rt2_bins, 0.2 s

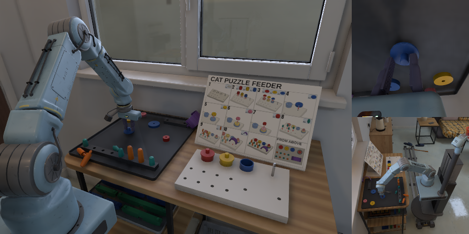R 586 147 32, 0 0 -100, 1 100 0, 29. Base. Camera -156 -474 532, 81 39 -44, 42 -91 -3

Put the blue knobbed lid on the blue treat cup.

0 127 125 127 128 128 128 151 128 128 128
